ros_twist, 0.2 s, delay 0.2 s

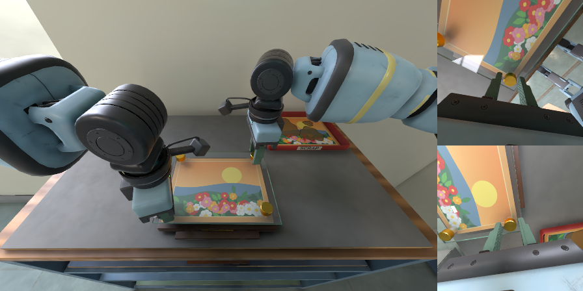R 510 -100 83, 0 -2 -100, 100 3 0, 35. L 366 106 80, 0 2 -100, -96 -29 -1, 34. Base. Head 0 44. Camera 221 0 394, 72 0 -69, 0 -100 0

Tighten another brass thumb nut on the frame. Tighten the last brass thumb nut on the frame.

right_twist: {linear: {x: 0.001, y: -0.002, z: -0.003}, angular: {x: 0.01, y: 0.00, z: 2.21}}
right_gripper: {position: 0.034}
left_twist: {linear: {x: 0.001, y: 0.001, z: 0.002}, angular: {x: 0.01, y: -0.04, z: 2.21}}
left_gripper: {position: 0.034}
cmd_vel: {linear: {x: 0.000, y: 0.000}, angular: {z: 0.00}}
head: {pan: 0.00, tilt: 0.00}
